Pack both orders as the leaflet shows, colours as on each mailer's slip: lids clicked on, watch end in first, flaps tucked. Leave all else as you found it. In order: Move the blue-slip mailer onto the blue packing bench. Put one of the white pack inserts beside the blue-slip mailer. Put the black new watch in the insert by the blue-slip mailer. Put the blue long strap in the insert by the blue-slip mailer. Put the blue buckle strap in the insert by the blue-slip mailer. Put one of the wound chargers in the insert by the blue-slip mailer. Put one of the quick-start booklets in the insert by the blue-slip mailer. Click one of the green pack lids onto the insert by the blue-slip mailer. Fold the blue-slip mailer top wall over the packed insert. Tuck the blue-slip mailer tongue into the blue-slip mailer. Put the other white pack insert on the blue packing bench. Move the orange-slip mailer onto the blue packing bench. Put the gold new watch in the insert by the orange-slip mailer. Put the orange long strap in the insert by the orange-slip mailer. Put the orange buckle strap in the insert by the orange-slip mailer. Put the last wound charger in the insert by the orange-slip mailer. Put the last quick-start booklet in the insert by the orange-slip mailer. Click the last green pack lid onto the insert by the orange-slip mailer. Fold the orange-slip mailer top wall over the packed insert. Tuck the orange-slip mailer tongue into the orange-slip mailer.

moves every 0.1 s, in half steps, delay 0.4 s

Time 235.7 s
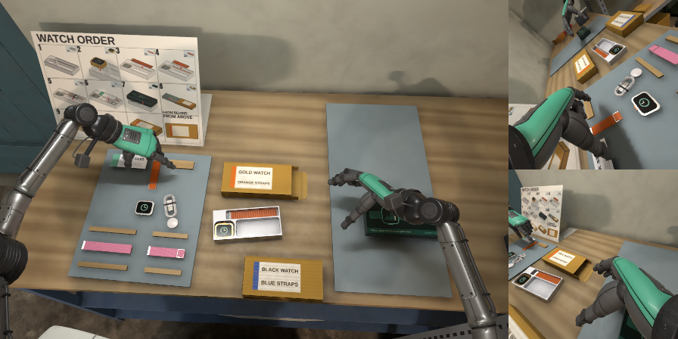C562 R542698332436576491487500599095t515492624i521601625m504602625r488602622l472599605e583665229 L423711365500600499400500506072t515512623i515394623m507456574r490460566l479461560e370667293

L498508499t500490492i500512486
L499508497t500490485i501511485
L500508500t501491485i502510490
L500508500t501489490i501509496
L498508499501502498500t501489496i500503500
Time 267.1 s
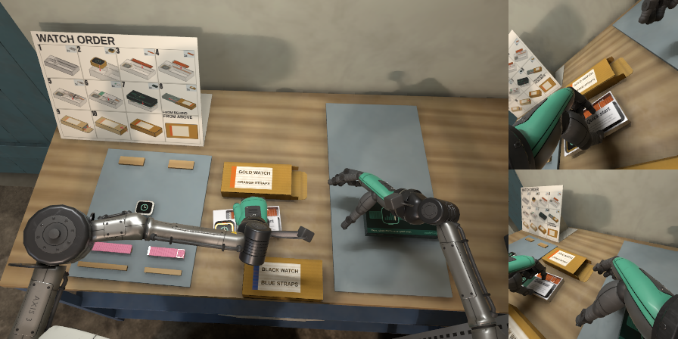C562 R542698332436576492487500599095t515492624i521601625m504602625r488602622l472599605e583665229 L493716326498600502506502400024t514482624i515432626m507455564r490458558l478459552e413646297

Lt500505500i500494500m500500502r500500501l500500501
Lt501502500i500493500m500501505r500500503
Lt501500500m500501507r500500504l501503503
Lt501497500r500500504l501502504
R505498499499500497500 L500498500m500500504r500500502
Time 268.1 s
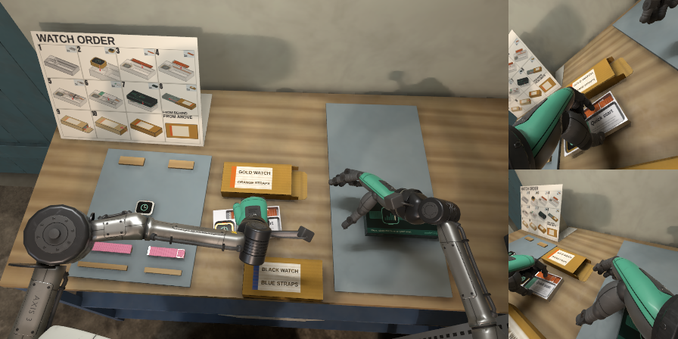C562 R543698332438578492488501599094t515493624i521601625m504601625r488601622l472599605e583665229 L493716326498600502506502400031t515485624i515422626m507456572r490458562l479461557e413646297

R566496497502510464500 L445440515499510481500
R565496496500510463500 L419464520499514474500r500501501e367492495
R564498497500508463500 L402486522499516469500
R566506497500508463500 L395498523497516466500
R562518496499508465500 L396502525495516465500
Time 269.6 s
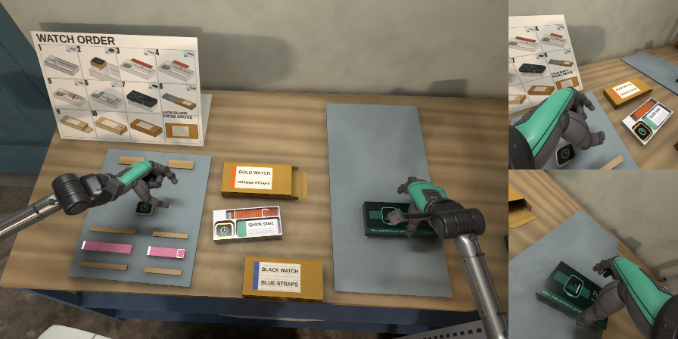C562 R582707330500600500507500600094t515493624i521601625m504601625r488601622l472599605e583660222 L438698340558580485476500403030t515484624i515422626m507456574r490460566l478461559e341656270

hold
hold
hold
R498498499
hold
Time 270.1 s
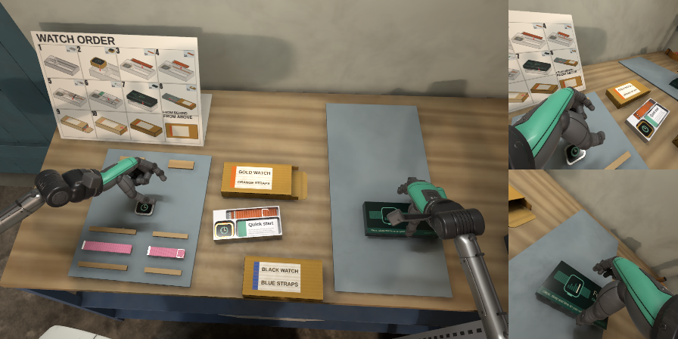C562 R582707330500600500507500600094t515493624i521601625m504601625r488601622l472599605e583661222 L433698342562577482473500404030t515484624i515422626m507456574r490460566l478461559e338659266

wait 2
Lt500501500i500499500m500500501
Lt500506501i501492501m499499512r500500503l501500501
Lt500516501i503482501m498489533r499499525l502502514
Lt500523499i505480499m498459546r497474551l499490538
Lt501521497i505483497m498446537r497444550l493460546
Li504489497m500456516r498437527l491435526
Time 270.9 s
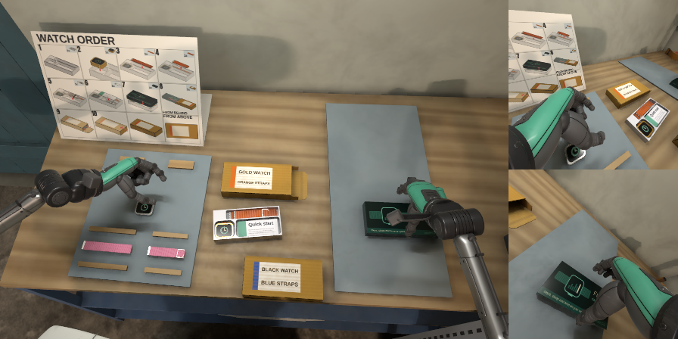C562 R582707330500600500507500600094t515493624i521601625m504601625r488601622l472599605e583661222 L433698342562577482472499404030t515484624i515422626m507456574r490460566l478461559e338659266

Lt500506499m500477502r500459505l494447504
Lt500502500m500488499r501483498l499475495
Lr500494499l501494498
hold
R503512499 Lr500499500l500497498
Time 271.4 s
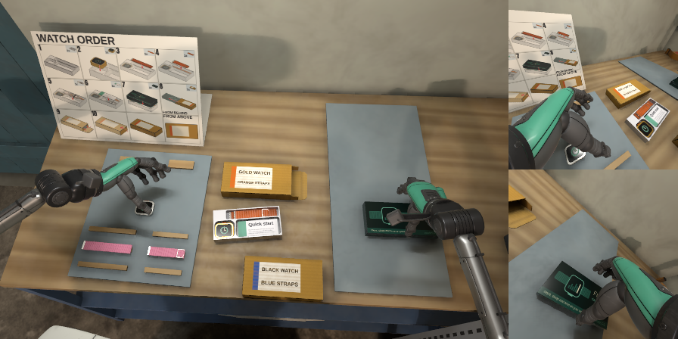C562 R582707330500600500507500600094t515493624i521601625m504601625r488601622l472599605e583661222 L433698342562577482472499404094t515510623i520396624m504406626r487411623l473424609e338659266

R506536497501498503500 Lm500499500
R509546496501498505500
R506536497
R501524498
R498522499
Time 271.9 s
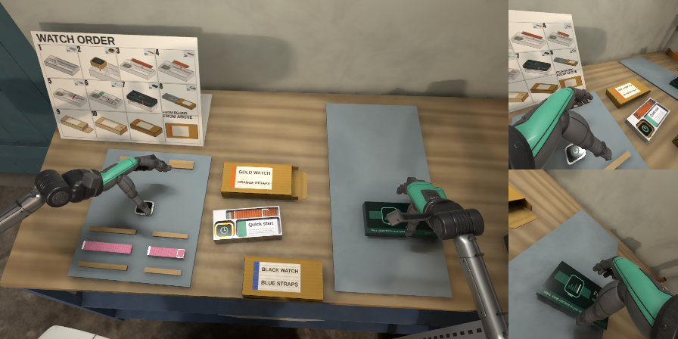C562 R582708330500600500507500600094t515493624i521601625m504601625r488601622l472599605e583661222 L433698342562577482472499404096t515512623i521394624m504394625r487393622l472398604e338659266

R498518499
R500508500
hold
hold
hold
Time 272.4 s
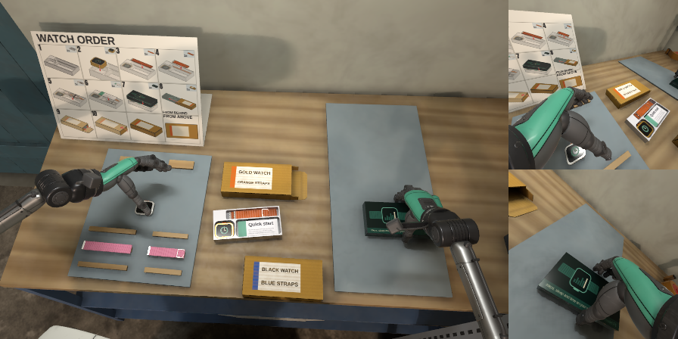C562 R583717329498600500506500600094t515493624i521601625m504601625r488601622l472599605e583661221 L433698342562577482472499404096t515512623i521394624m504394625r487393622l472399604e338659266

Rt500505500i500495500m500495500r500495500l500495502
hold
Rt500505500i500496500m500495500r500495500l500495502
Rt500505500i501496500m500495500r500495500l500494501
Rt500503500i501496500m500495500r500495500l499498501
Rt499500500i500496500m500495500r500495500l499501500
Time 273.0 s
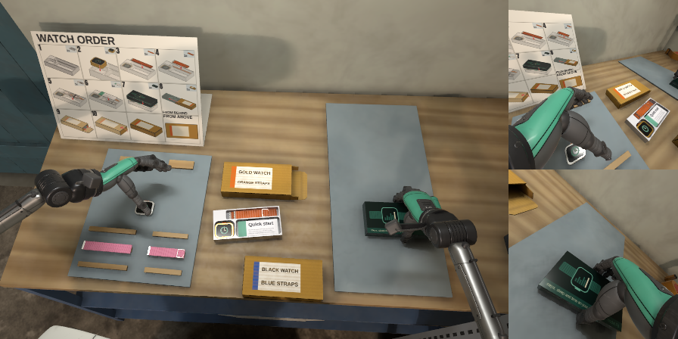C562 R583718329498600500506500600088t515496624i520598626m504599625r488598622l473595607e583661221 L433698342562577482472499404096t515512623i521394624m504394625r487393622l472399604e338659266

Ri500501500m500495500r500495500
Rt499506501i500499500m499500500r499500500l500501500
Rt500512501i500497500r499500500
Rt501517501i500494500m500499500r500499500
R500492500t500514501i500494501m501496500
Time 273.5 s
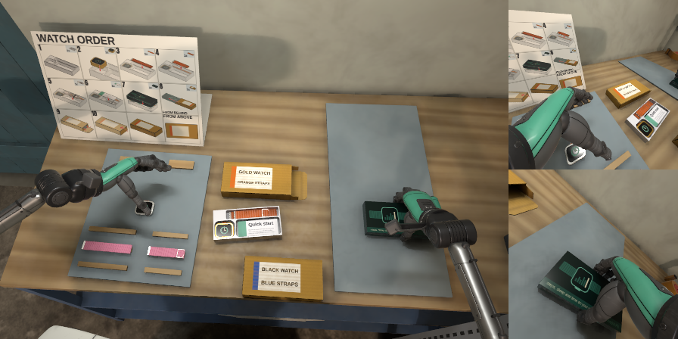C562 R583718329498600501506500600081t515497624i521593625m504592625r488591622l472590609e583661221 L433698342562577482472499404096t515512623i521394624m504394625r487393622l472399604e338659266

R500480500i500493501m501495500l500499500
R497458501
R493436500
R469436501497500498500
R435456502495498497500
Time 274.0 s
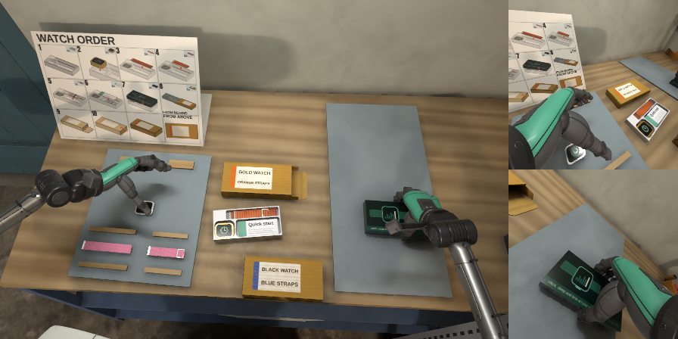C562 R583717329498600500506500600078t516500624i521593625m504593625r487592621l472590609e583661221 L433698342562577482472499404096t515512623i521394624m504394625r487393622l472399604e338659266

R406478504495496497500
R394490504493496496500
R390496504493498496500
R390498504493498496500e493514549
R390498504493496496500
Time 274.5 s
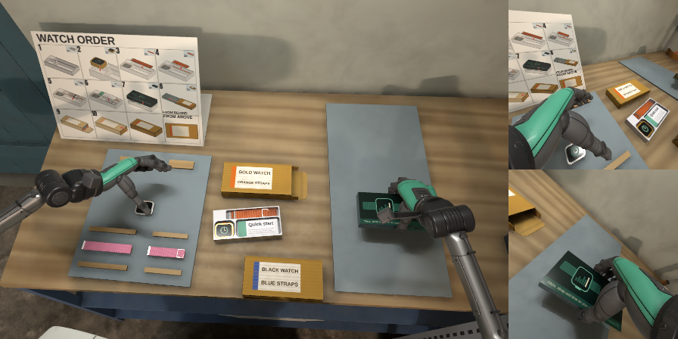C562 R573704330499600498505502600078t516500624i521593626m504592625r487592621l472590609e583661223 L433698342562577482472500404096t515512623i521394624m504394625r487393622l472399604e338659266

R390498504495496497500
R391502502494496499500
R392498503493496496500
R390498504493496496500
R390498504493496496500e457514584
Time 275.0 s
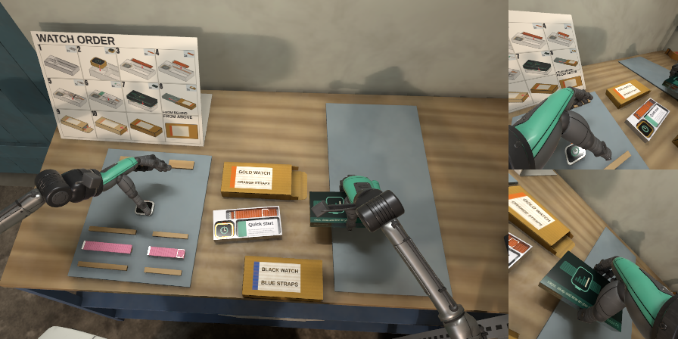C562 R544704330503600492502508600078t516500624i521593626m504592625r487592621l472590609e582665235 L433698342562577482472499404096t515512623i521394624m504394625r487393622l472399604e338659266

R391498502493496496500e449510581
R391498502493496496500e444510578
R391498502495496497500e435506578
R393502501495498497500e428506574
R404504503495498497500e430504561
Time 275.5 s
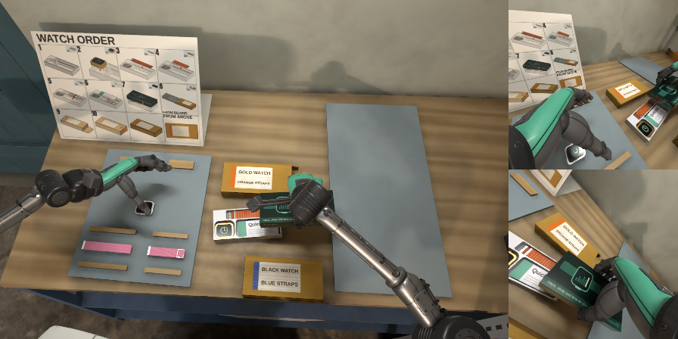C562 R514704331507599485499515599078t516500624i521593626m504592625r487592621l472590609e573671255 L433698342562577482472499404096t515512623i521394624m504394625r487393622l472399604e338659266

R421512501497496498500
R450516499498498499500
R479508500
R496500500500500500500
hold
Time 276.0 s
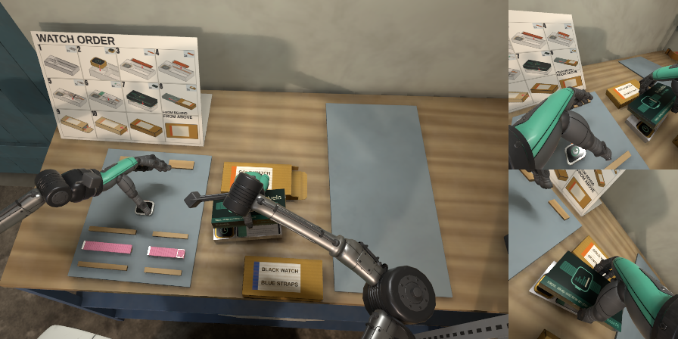C562 R487705332510597479497521598078t516500624i521593626m504592625r487592621l472590609e556672275 L433698342562577482472499404096t515512623i521394624m504394625r487393622l472399604e338659266

R501500498
hold
hold
R502500501
hold
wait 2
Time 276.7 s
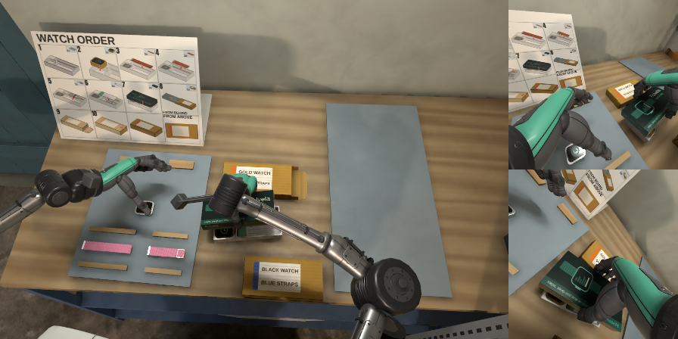C562 R482706332511597479497522598078t516500624i521593626m504592625r487592621l472590609e551673279 L433698342562577482472499404096t515512623i521394624m504394625r487393622l472399604e338659266

R501512498502496501500
R499524497503492502500
R500526496
R501522494502498501500
R503514483
R505504475
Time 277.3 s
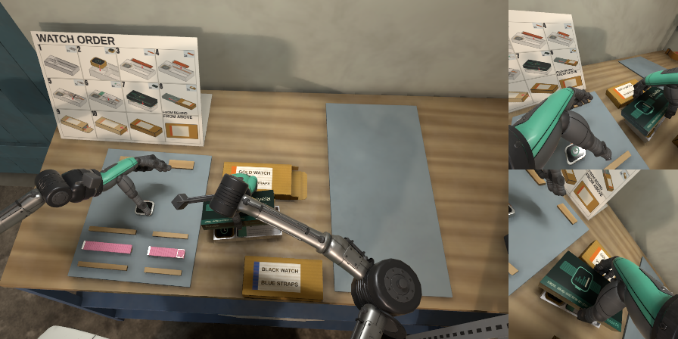C562 R483707332511597480495521598078t516500624i521593626m504592625r487592621l472590609e551674278 L433698342562577482472499404096t515512623i521394624m504394625r487393622l472399604e338659266

R515498481
R526500492
R521502496504500500500
R513502494509498501500t499512501i499493501r501497500
R507500492512498502500
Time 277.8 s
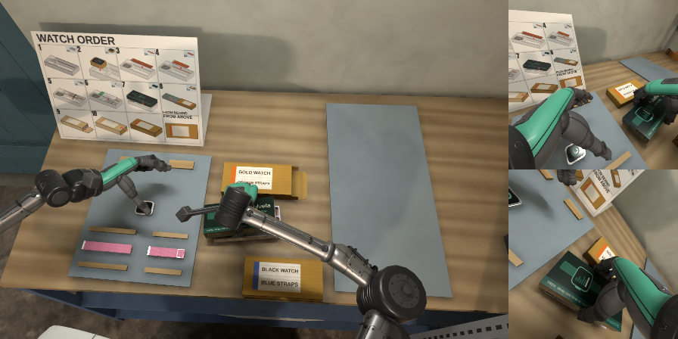C562 R483712329510598481492520598078t516500624i521593626m504592625r487592621l472590609e554677276 L433698342562577482472499404096t515512623i521394624m504394625r487393622l472399604e338659266

R506500490513498501500
R506502490513500501500
R506504490515500502500
R508508491515498502500
R507510492514498503500
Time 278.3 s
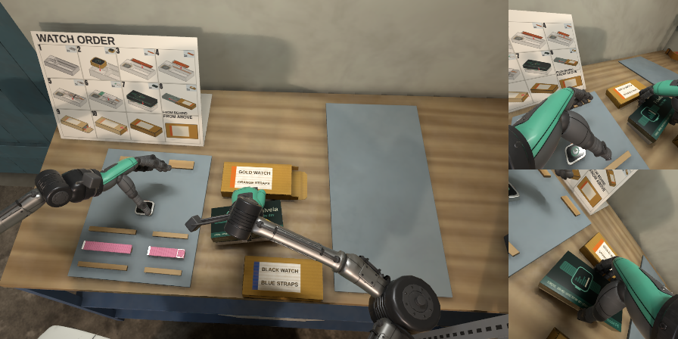C562 R487713327510598486492515599078t516500625i521592626m504592625r488592621l472590609e559677271 L433698342562577482472499404096t515512623i521394624m504394625r487393622l472399604e338659266

R507510495509498508500
R508508498503500511500
R509508501498500511500
R509508501499500509500
R507508500499500509500
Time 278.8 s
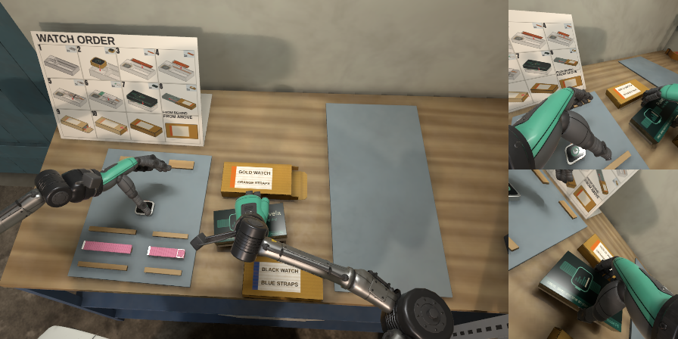C562 R489715325509600501491500600078t516500625i521592626m504592625r488592621l472590609e564678265 L433698342562577482472499404096t515512623i521394624m504394625r487393622l472399604e338659266

R503506499499500509500e512494486
R502502501
hold
hold
hold
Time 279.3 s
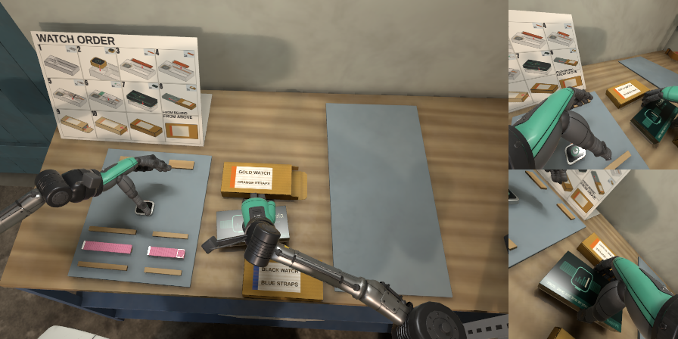C562 R491717325500600502491498600079t516499625i521592626m504592625r488592621l472590609e568679260 L433698342562577482472499404096t515512623i521394624m504394625r487393622l472399604e338659266

hold
R498500499
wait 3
R498508499t500520500i499490500m500495500r500497501
R498518499t500525500i499488500m500493500r500496501l500499501
R500522500t500526500
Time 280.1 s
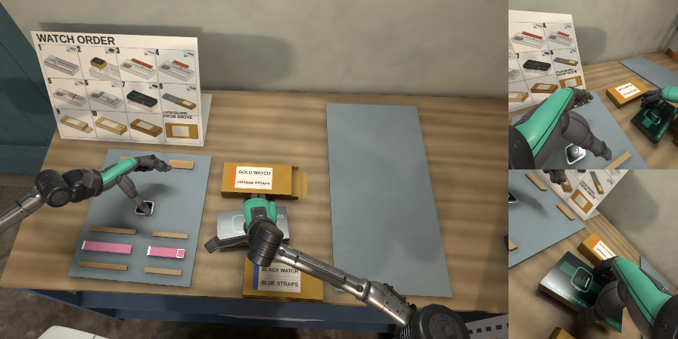C562 R491717325497600502491498600079t516499624i521592626m504592625r488592621l472590609e569678259 L433698342562577482472499404096t515512623i521394624m504394625r487393622l472399604e338659266

R500518500i500487500r501497500
R501516498
R501520498
R501520498
hold
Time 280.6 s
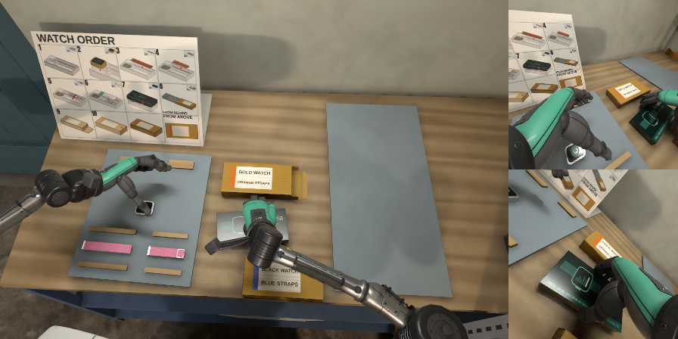C562 R490721325497600502491498600078t516500624i520592626m504592625r488592622l472589609e569680259 L433698342562577482472499404096t515512623i521394624m504394625r487393622l472399604e338659266

hold
R501520498t501531498i499484500m500491499r500495500
R501522498t501533498i499483500
Rt501534498i500484501r500496500
Rr500496500
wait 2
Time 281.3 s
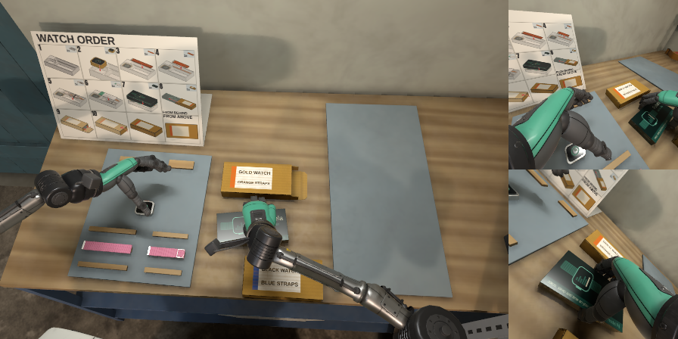C562 R490722325498600503491497600078t515500624i521592625m504592625r488592622l472590609e569680259 L433698342562577482472500404096t515512623i521394624m504394625r487393622l472399604e338659266

R503510499t501531499i500485500m501492500
R503498499t501529499i500486500
R500486500t501527499i500487500m500493500r500496500l500499500
R502470501t500526500 L500498500
R513446505502502501500t500525500i500488501
R531436511502506501500
R560454525500510500500t499524500
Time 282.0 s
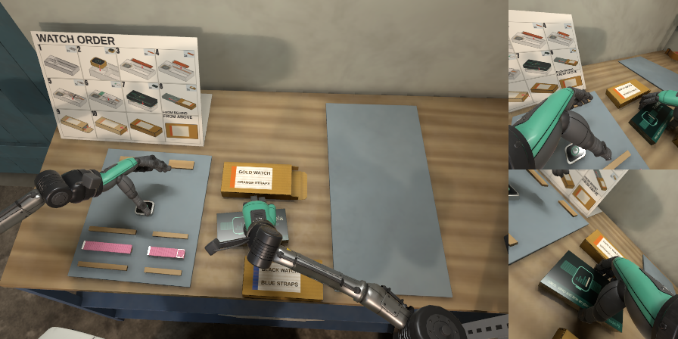C562 R490721325498600502491498600078t516500624i521592625m504592625r488592621l472590609e569680259 L433698342562577482473499404096t515512623i521394624m504394625r487393622l472399604e338659266

R588480539500514500500t499523500i500488501m501494500r500497500e526474467
R600496546500516500500
R601498544500518500500
R601498544500518500500
R601500544501518498500
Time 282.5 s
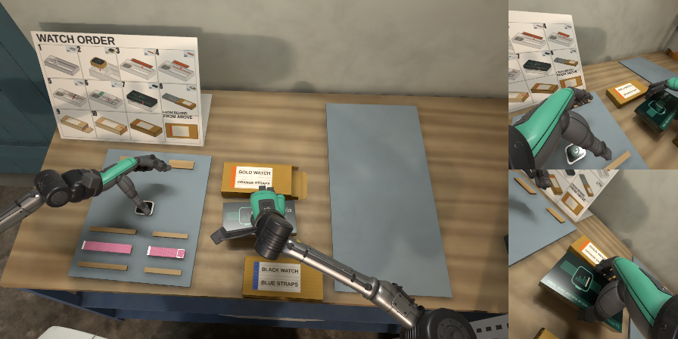C562 R497710328497600503495497600078t516500624i521593626m504592625r487592621l472590609e571676257 L433698342562577482472500404096t515512623i521394624m504394625r487393622l472399604e338659266

R601500544499518497500
R600500543500516500500
R592504541500516500500
R581510535501514498500e500494500
R556520523501510498500
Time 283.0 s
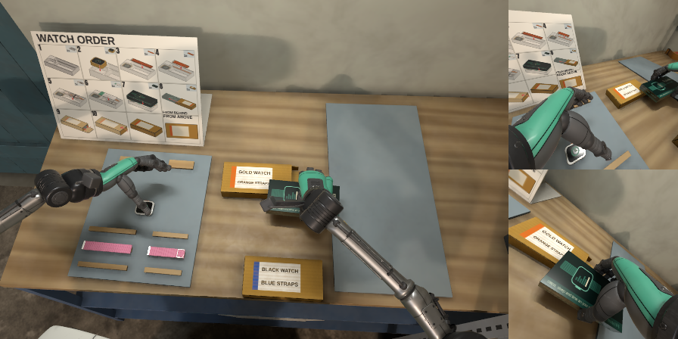C562 R525709340498600503511497599078t516500624i521593626m504593625r487592621l472590609e576672249 L433698342562577482473500404096t515512623i521394624m504394625r487393622l472399604e338659266

R531530513
R511538504
R502532501t498523500l501499501
R498520499
hold
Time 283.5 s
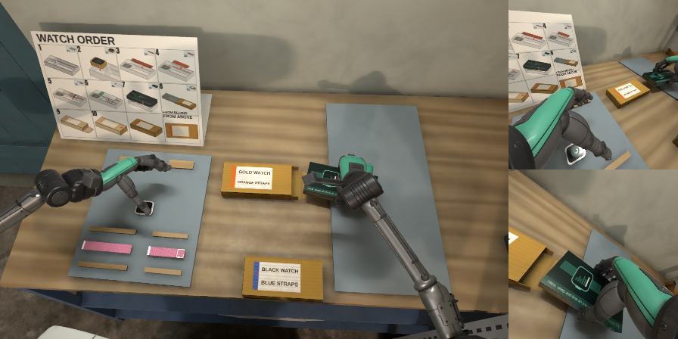C562 R548712350498600503524498597078t516500624i521593626m504593625r487592621l472590609e577671247 L433698342562577482472500404096t515512623i521394624m504394625r487393622l472399604e338659266

hold
hold
R484500500499502495500t500527499i500486500m500492499r501496500l500498501 L540500511501498503500
R468500503495504488500t501539496i500480500m500489499r501494500 L579500522501496505500
R466500503495502488500t501541496i500479500m500488499 L595498527502494508500
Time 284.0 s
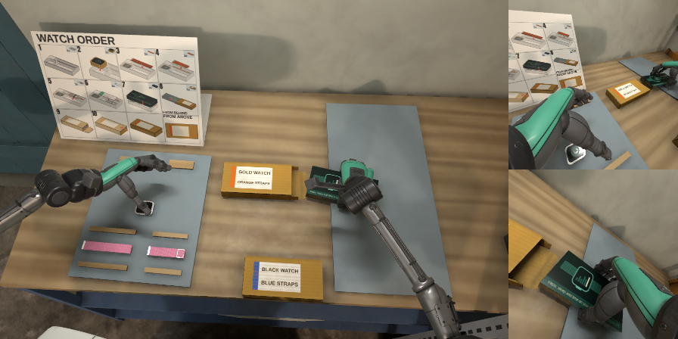C562 R549718351499600503524498597078t515500624i521593626m504593625r487592621l473590609e577673247 L433698342562577482472499404096t515512623i521394624m504394625r487393622l472399604e338659266

R469500501497500489500t501541495l500499500 L594498529503494511500e566478570
R478500494 L595498527504494509500e574476568
R486500492499500497500l499500500 L595498527504494509500e578478561
R494500490 L593498526504494509500e584478555
R494500490498498499500 L593498526502494508500
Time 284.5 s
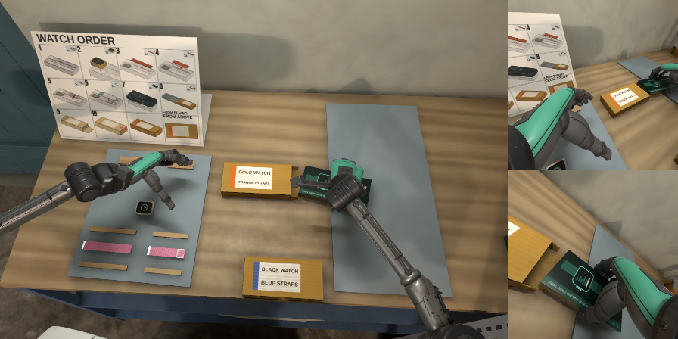C562 R544719351506600500526498597077t515500625i521592626m504592625r488592621l473589609e575674251 L449698346559579484475499403096t515512623i521394624m504394625r487393622l472399604e346657276

R494500499500492500500 L595498527502494508500
R492500509499484502500 L595498527504494509500
R490500513499480502500 L595496527504492509500
R488500514500480500500 L589498526502494508500e598492522
R488502514500482500500 L556498516501496505500e566488510
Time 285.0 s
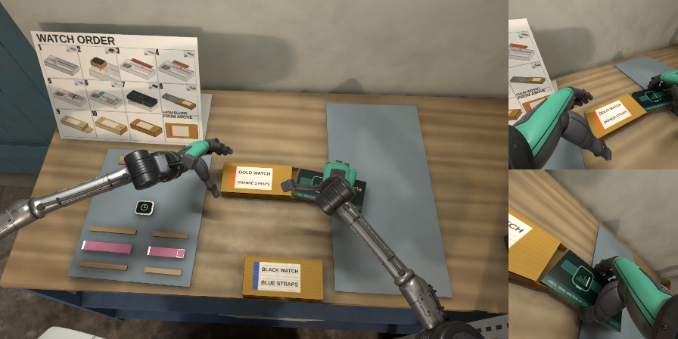C562 R541719349509600500525498597077t516501625i521593626m504592625r488592621l473588609e574674252 L474698354553584488480499402096t515512623i521394624m504394625r487393622l472399604e367652291

R486500513499484502500 L518498505e526492503
R479500509499490502500 Le502500501
R476502505501496503500
R485502503 L500500500
hold
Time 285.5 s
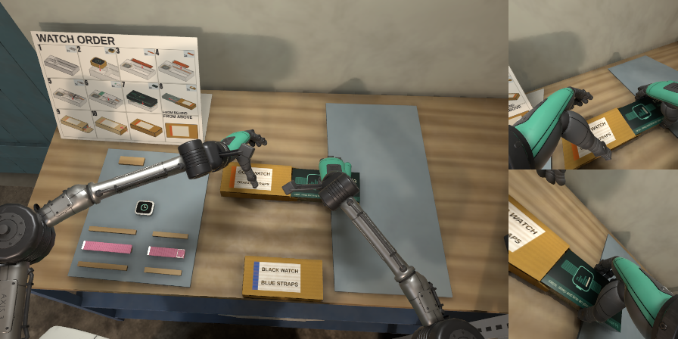C562 R538719353508600501508498600077t516501625i521593626m504592625r488592621l473588609e573675254 L494698359547588491484499401096t515512623i521394624m504394625r488393622l472399604e392650298

hold
hold
R500500500
R498500499499500502500
R493500500
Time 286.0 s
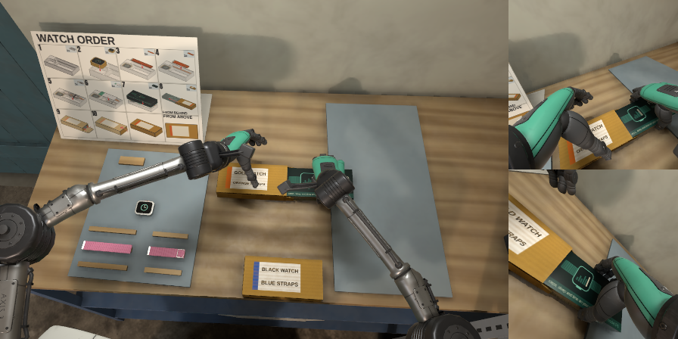C562 R534719354506600501504498600077t516501625i521593626m504592625r488592621l473589609e572676255 L494698359547588492484499401096t515512623i521394624m504394625r488393622l472399604e392650298

R487500499
R484500500e496496507
R483500502
hold
L500500500
hold
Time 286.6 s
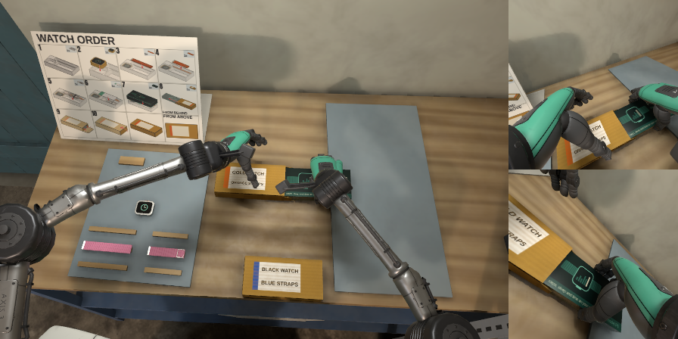C562 R533719354505600501505499600077t516501625i521593626m504592625r488592621l473589609e572676256 L494698359547588492484499401096t515512623i521394624m504394625r487393622l472399604e392650298

hold
R500498500
R500496500
R498496499501500503500
R494496499
R488496500
R486498501
hold
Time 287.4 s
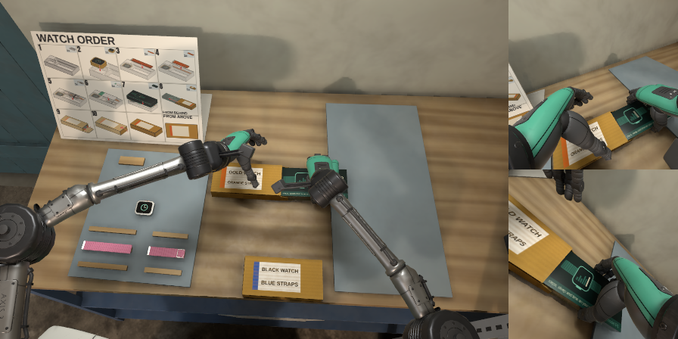C562 R531719354505600501504499600077t516501625i521593626m504592625r488592621l473589609e571675257 L494698359547588492484499401096t515512623i521394624m504394625r487393622l472399604e392650298

hold
hold
R488498500
R477498500
R469498501
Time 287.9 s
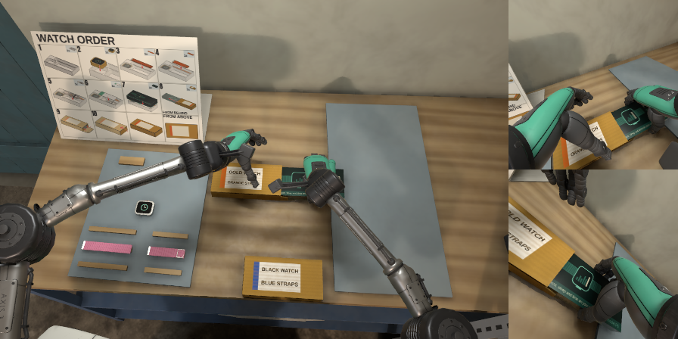C562 R529719355504600501505499600077t516501625i521593626m504592625r488592621l473589609e571676258 L494698359547588492484499401096t515512623i521394624m504394625r487393622l472399604e392650298

R469498501
R469500501501500503500
R472500500
R482500499
R493498500
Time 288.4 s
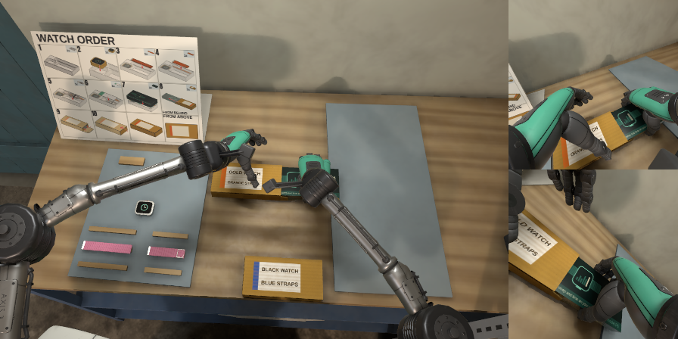C562 R525719355504600501505499600077t516501625i521593626m504592625r488592621l473589609e569676260 L494698359547588492484499401096t515512623i521394624m504394625r487393622l472399604e392650298

hold
hold
Rt499531498i500483500m500491499r500495501l500501500
Rt499510501i500494501m500497500r500498500
Rt500499500i500501500m500501500r500501500
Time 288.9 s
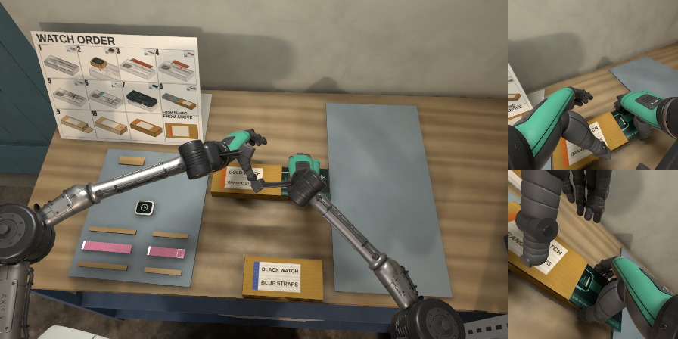C562 R519719355503600501505498600077t516501625i521593626m504592625r488592621l473589609e567678262 L494698359547588492484499401096t515512623i521394624m504394625r487393622l472399604e392650298

Rt500499500i500501500m500501500
Rt500499500i500502500m500502500r500502500l500501500
Rt500499500i500503500m500503500r500503500l500502499
Rt500495500i500506500m500506500r500507500l500506497
Rt500495500m500506500r500508500l500508497
Ri500503500r500505500
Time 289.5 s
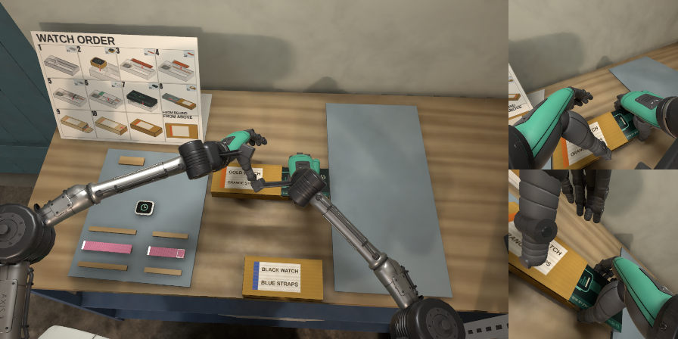C562 R519719355503600501505498600081t516498624i521594626m504594625r488593621l473590609e567678262 L494698359547588492484499401096t515512623i521394624m504394625r488393622l472399604e392650298

Rl499507497
Rl499505498 L500506500
R501492498 L502538497
R501482498 L506574494
R504466500499500502500 L506582494
